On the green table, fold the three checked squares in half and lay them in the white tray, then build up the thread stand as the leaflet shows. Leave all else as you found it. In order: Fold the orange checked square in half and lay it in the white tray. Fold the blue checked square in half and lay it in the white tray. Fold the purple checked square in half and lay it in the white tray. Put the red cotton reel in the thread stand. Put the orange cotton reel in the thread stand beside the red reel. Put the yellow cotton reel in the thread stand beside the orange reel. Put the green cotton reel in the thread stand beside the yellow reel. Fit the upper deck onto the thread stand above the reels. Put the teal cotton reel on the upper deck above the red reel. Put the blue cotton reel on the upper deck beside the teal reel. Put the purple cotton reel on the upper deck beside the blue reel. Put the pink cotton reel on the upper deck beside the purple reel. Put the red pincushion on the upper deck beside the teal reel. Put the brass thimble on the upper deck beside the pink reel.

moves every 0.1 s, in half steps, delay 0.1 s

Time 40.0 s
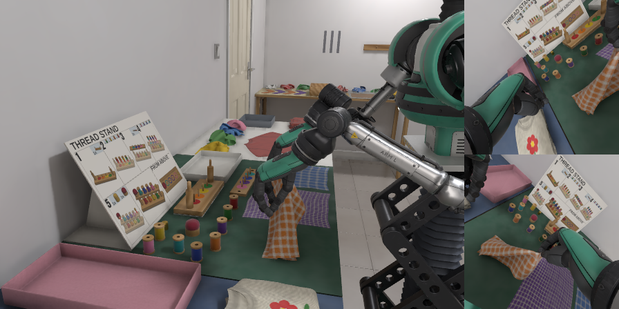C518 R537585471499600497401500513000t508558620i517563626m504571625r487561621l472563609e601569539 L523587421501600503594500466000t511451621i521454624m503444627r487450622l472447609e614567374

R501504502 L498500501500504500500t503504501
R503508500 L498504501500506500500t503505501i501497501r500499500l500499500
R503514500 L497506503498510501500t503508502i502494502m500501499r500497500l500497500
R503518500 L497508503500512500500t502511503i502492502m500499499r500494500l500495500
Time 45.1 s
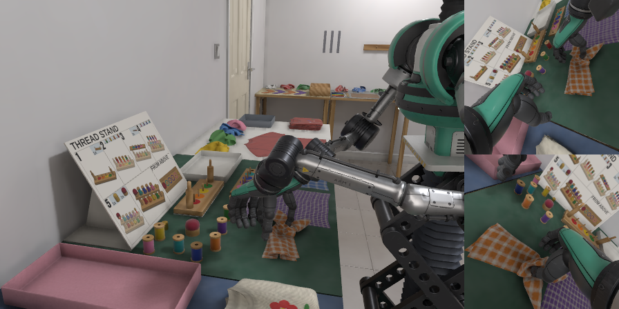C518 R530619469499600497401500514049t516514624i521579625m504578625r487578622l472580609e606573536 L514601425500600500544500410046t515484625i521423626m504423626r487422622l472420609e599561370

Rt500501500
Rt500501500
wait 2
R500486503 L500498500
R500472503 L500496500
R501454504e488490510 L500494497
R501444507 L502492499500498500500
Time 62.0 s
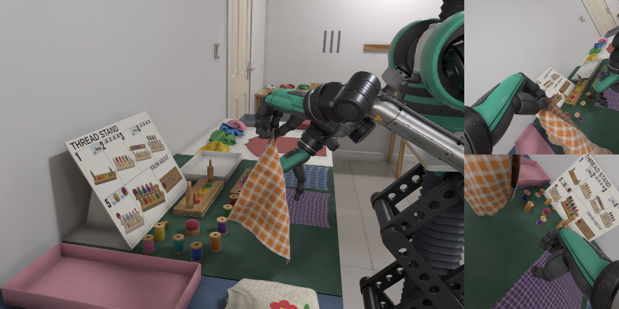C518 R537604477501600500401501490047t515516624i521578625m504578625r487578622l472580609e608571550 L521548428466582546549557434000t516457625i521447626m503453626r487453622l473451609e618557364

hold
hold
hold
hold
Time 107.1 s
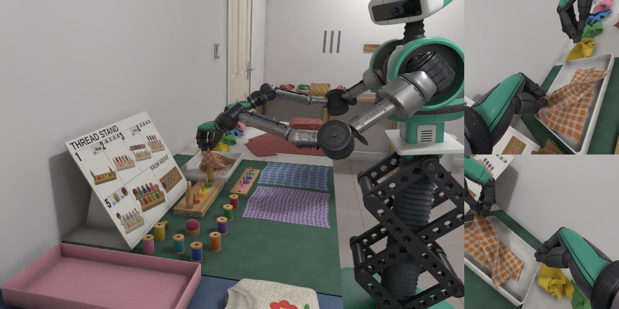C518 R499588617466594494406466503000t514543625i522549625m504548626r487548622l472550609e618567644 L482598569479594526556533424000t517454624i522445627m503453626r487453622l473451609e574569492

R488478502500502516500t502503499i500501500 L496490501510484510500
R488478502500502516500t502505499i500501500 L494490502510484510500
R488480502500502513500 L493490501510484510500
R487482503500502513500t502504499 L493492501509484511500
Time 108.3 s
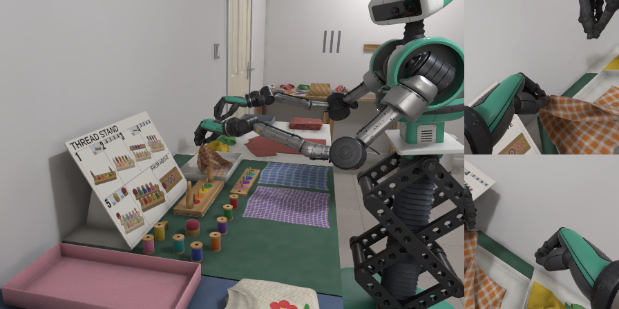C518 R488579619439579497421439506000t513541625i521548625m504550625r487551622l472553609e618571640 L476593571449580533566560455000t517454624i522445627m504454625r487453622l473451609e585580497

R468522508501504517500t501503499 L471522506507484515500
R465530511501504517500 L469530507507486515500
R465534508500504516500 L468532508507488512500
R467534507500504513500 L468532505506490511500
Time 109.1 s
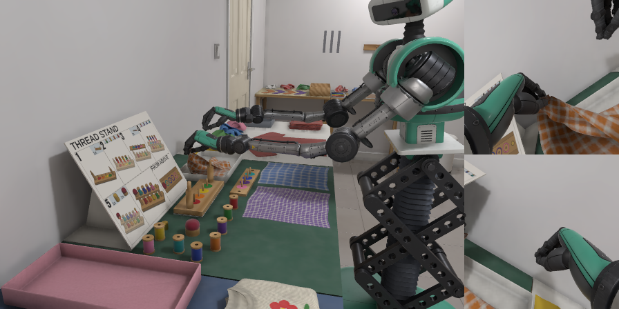C518 R475589622425567500434426509000t513540624i521548625m504550625r487551622l472553609e611575624 L464603573432567530561574472000t517454624i522445627m504454625r487453622l473451609e586577515

R487512503i501503501 L488514502501496504500
R493508501500502503500 L494506502
hold
Ri500502500
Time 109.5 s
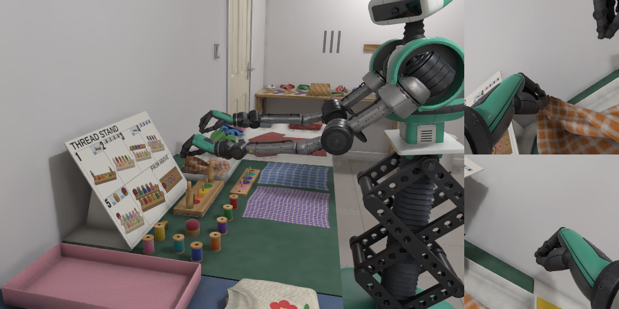C518 R472592623423564501436424509000t513541624i522549625m504550625r487551622l472553609e608574619 L462606574429565529560576475000t517454624i522445627m504454625r487453622l473451609e583572518

hold
hold
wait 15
R501496502 L502494499
R504496505499500498500i501503501 L503488497
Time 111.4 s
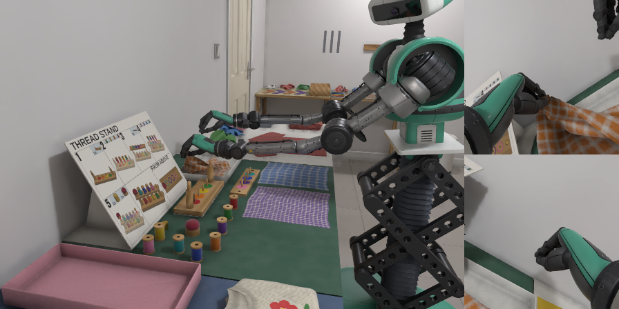C518 R472592623423564501436423510000t513541624i522549625m504550625r487551622l472553609e608574618 L462606574429565528560576475000t517454624i522445627m504454625r487453622l473451609e583572518

R505494506497500497500t501501499i501505501m500501500r500501500l500501500 L504482499
R508492506497500497500t500499499i501507501m500502500r500502500l500502500 L507480499500500497500
R508488506496500495500t500493499i501509500m500507500r500507500l500506500 L508474501
R512490508498500494500t500497500i501506500m500503500r500503500l500503500 L509468498500502497500
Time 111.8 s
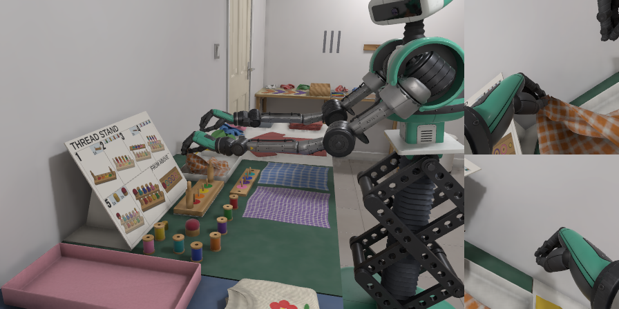C518 R473591624424565500435425511000t513540624i522551626m504551625r487552622l472554609e609574621 L462603574430566528560576475000t517454624i522445627m504454625r487453622l473451609e585574518

R513486510497500493500t501493500i500509499m500507500r500507500l500507500 L510464500
R516488510497500493500t501497501i499505500m500504500r500504500l500504500 L510460497499500496500
R517484512494500492500t501494500i499507500m500507500r500506500l500507500 L514456499499500496500
R522486511494500492500t501497500i499503500l500504500e517488546 L516450497499502496500e509512485
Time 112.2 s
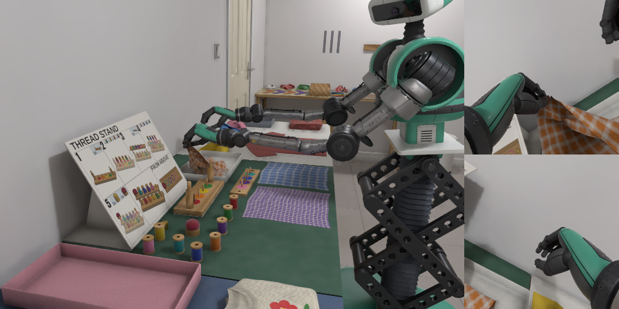C518 R476589626427569499432428513011t514533624i522560626m504558625r487560622l472561609e611574627 L464595573432567528562574474000t517454624i522445627m504454625r487453622l473451609e587577517

R523484509492498491500t501495500i500505500m500506500r500506500l500506500e518486547 L517448496497502497500e501510476
R526484510494498489500t500497500i500503500m500503500r500503500l500503500e518486545 L516444495498502494500e497508471
R528486509494500489500t500494500i500505500m500506500r500506500l500506500e519488539 L517444496e493504472
R529488507494500489500t500497501i499502500m500503501r500503500l500503500e520490538 L519444495499502496500e490502469
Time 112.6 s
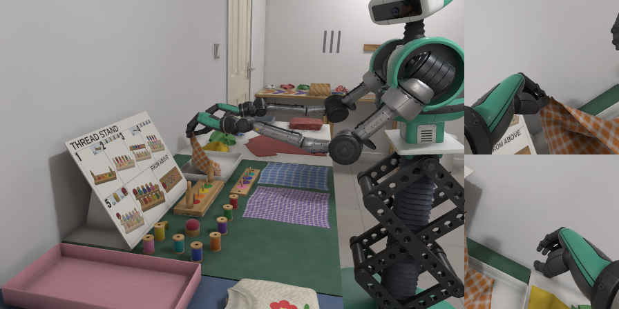C518 R481586628432573495427433516021t515529624i522565625m504564625r487565622l472567609e615572635 L467585572434570528564572473000t517454624i522445627m504454625r487453622l473451609e589579513

R529488507494500489500t500495501i499505500m500506501r500506500l500506500 L520444496498502494500e486500467
R531490506494500489500t501498500i500503500m500503500r500503500l500503500 L522444495498502494500e482496465
R531492506494500489500t501494500i500506500m500506500r500506500l500506500 L522444495498502494500e480492462
R531494506492498491500t500499500i500501500m500501500r500501500l500501500 L521444494e478488464
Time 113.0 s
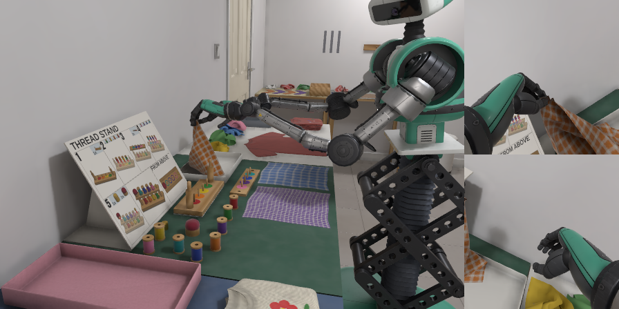C518 R487584629437578492423439519031t515524624i521570625m504570625r487571622l472573609e619570642 L471574571437572528566569471000t517454624i522445627m504454625r487453622l473451609e586579507

R532496505491498489500t500495500i500505500m500505500r500505500l500505500 L521444494499502496500e475484463
R533496506490500490500t500498500i500502500m500502500r500501500l500501500 L522444495499502496500e471480462
R538496505488500489500t500495500i500504500m500504500r500504500l500504500 L522440495499504496500e466474455
R542498504487498490500t500498500i500501500m500501500r500501500l500501500 L523440494497504497500e470474463
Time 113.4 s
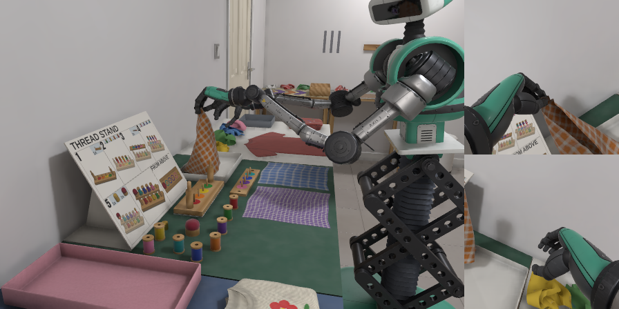C518 R494584630443581487419446522040t515520624i521574626m504574626r487575622l472577609e623568647 L476563570439574528568567470000t517454624i522445627m504454625r487453622l473451609e582577500

R545498502487498490500t500497500i500503500m500503500r500503500l501503500 L525436493497504497500
R547500501487498490500i500502500m500502500 L526436494499504496500
R548498499487498490500t500497500i500503500m500503500r500503500l500503500 L525438493499504496500
R547498498487498490500t500498500 L524440491497504497500
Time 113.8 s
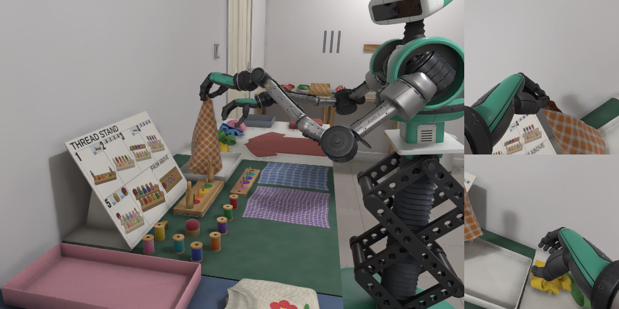C518 R503584630448583479415454526046t515517624i521577626m504577626r487577622l473580609e630567652 L481550569442576529569565467000t517454624i522445627m504454625r487453622l473451609e577572494

R546498493487500490500t500498500i500502500m500502500r500502500l500502500 L526446491497504497500
R545500489487500490500t500498500i500502500r500502500l500502500 L528452490497504497500
R543500486487498490500m500502500 L530464489499504496500
R539498481486498489500 L531470488497504497500
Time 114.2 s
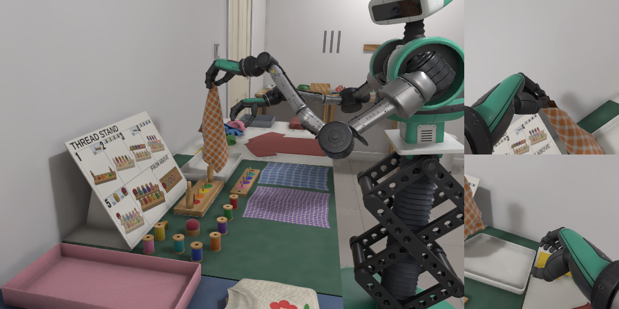C518 R513583628454584471412462529050t515514624i521579626m504579626r487580622l472582609e637566656 L486540567444578529569563465000t517454624i522444627m504454625r487453622l473451609e574569493

R535498477484498490500 L533478486497504497500
R534500472482498491500 L535484482497504497500
R532502469481498492500 L538490480499504496500
R532502466481498492500 L540488480499506496500
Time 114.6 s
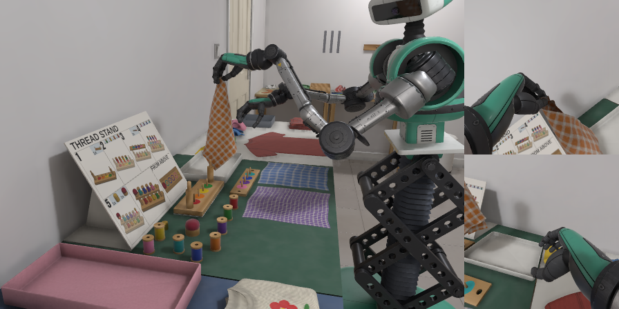C518 R520584623460583461410471532052t515514624i521580626m504581626r487580622l472583609e642565659 L493536564446579529569561462000t517454624i522444627m504454625r487453622l473451609e574569491

R532502466481498492500 L542490479497506497500
R531504465481498492500 L542492476497504497500
R529504463480498491500 L543494473497504497500
R528504462481498492500 L543494473499506496500
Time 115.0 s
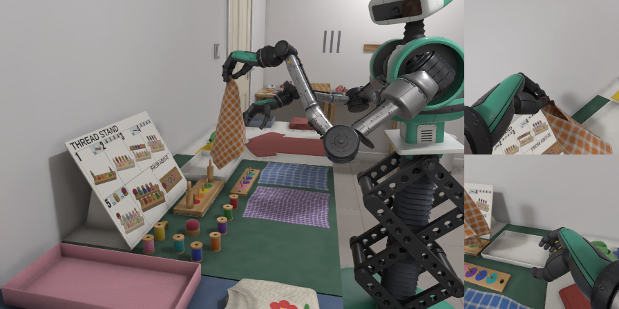C518 R526584616464579450408480534052t515514624i521580626m504581626r487580622l472583609e645566659 L501534560449580530569560459000t517454624i522444627m504454625r487453622l473451609e576570486

R525504461481498492500 L541498472
R523506458482496494500 L540498470497504497500
R519506456482496494500 L538502471
R516506456483496495500e503508495 L533500471499502498500
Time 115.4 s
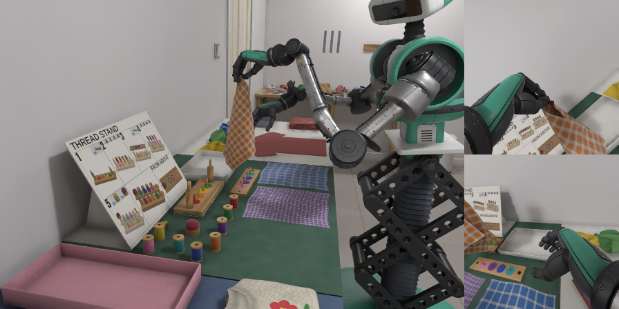C518 R531585607469573440407489534052t515514624i521580626m504581626r487580622l472583609e648568658 L509534554451582531569558456000t517454624i522444627m504454625r487453622l473451609e578572481

R513506459483498495500 L531504475500502500500
R507504461485498497500 L529502476500502500500
R505506462486498496500 L528504480
R505506465489498496500 L523502481499502498500
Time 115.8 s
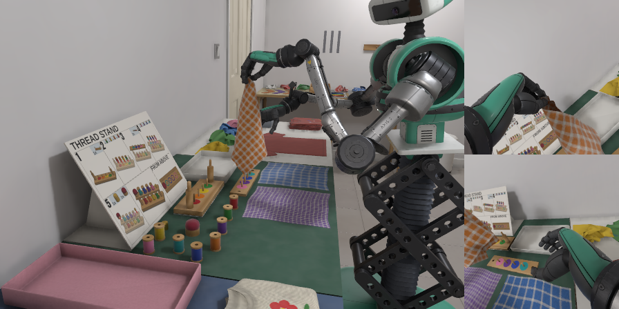C518 R533586599472567431406495534052t515514624i521580626m504581626r487580622l472583609e648570657 L516534549451581532568558456000t517454624i522444627m504454625r487453622l473451609e582574476

R504506471490498498500 L520502484
R503504475492498499500 L519502485500502500500
R502502480493500498500 L513502487500502500500
R500500484494500499500 L511502491
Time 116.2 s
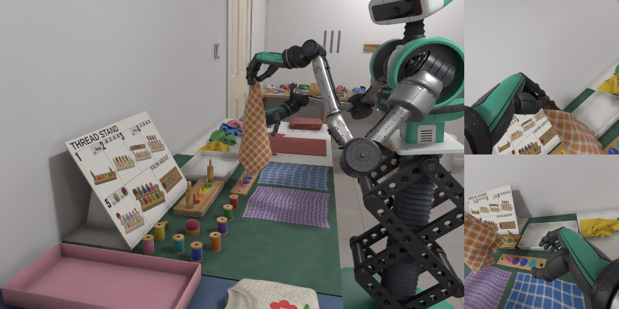C518 R534587593474563427406499533052t515514624i521580626m504581626r487580622l472583609e647573654 L520535546452581532568558455000t517454624i522444627m504454625r487453622l473451609e584576473

hold
R500500497
L500498500
hold
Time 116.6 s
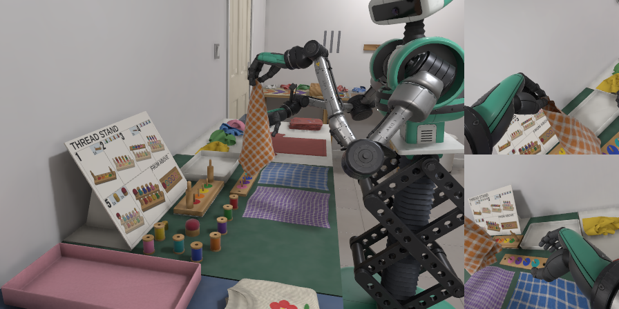C518 R534587591474561425406500533052t515514624i521580626m504581626r487580622l472583609e647574653 L521535545452582532568558454000t517454624i522444627m504454625r487453622l473451609e585576472

hold
hold
R500500500
hold
